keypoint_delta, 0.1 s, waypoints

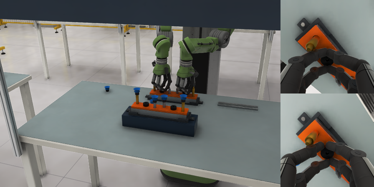R 100 664 1485, 0 100 -1, 86 0 51, 1, tips 18 -13 144, 18 5 145, -18 10 146, -18 -3 140. L 224 666 1442, 0 100 0, -87 0 -50, 0, tips 18 4 141, 18 -5 144, -18 -4 142, -18 5 143. Base. Camera 726, -1 42 91, 100 3 0

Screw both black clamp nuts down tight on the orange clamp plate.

R501494499502500505494500499t500526485i500466474m500465473r500524482 L500492498496500498504500502t500476485i500539469m500536474r500461471 B500500500
